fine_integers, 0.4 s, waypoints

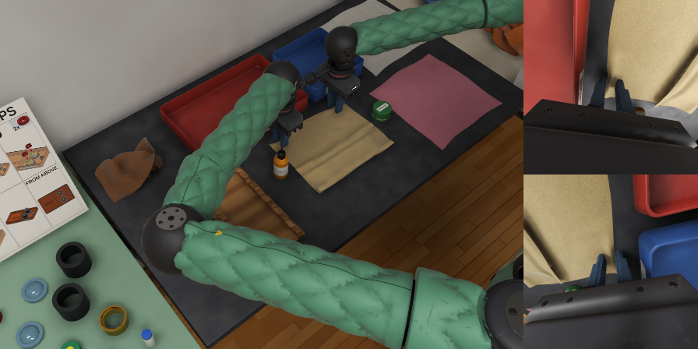R 779 -108 13, -3 0 -100, 100 0 -3, 18. L 779 84 13, -3 0 -100, -100 -1 3, 18. Base. Camera 106 683 1091, 46 -37 -81, -62 -78 0
77885,-10797,1272,-22057,-22055,353,1795,77912,8446,1274,22110,-21993,-332,1770,0,0,0

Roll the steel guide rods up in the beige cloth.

77619,-10849,1125,-22073,-22032,356,1193,77614,8429,1127,22094,-21981,-327,1287,5,0,1
